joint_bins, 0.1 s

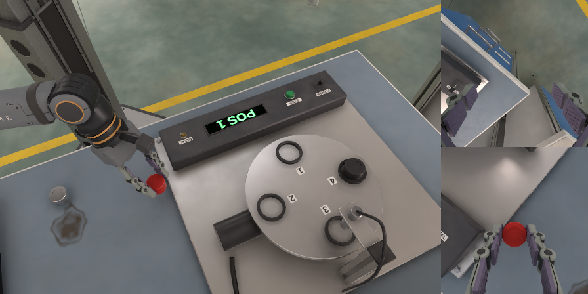R joints -16 54 124 37 -73 -145, 449 -344 68, 43 -4 -90, -11 -99 -1, 37. L joints 56 0 59 0 -115 0, 640 216 187, 0 0 -100, 0 100 0, 106. Torso joints 722. Camera 708 -563 664, -23 48 -85, 93 37 -4

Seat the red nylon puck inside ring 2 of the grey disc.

149 106 120 115 107 116 1 128 128 128 128 128 128 255 128
